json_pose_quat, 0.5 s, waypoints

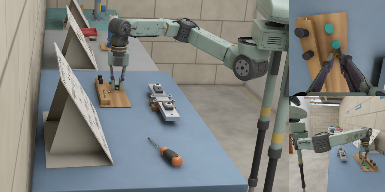R 766 22 25, 0 0 -100, -99 -14 0, 16. Base. Camera 572 1896 681, 4 -94 -35, -100 -6 7
{"arm": {"position": [0.766, 0.022, 0.025], "rotation": [0.000, -0.756, 0.654, 0.000], "gripper": 0.016}, "base": [0.000, 0.000, 0.000]}

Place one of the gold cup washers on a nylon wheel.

{"arm": {"position": [0.748, 0.026, 0.051], "rotation": [0.000, -0.795, 0.607, 0.000], "gripper": 0.000}}
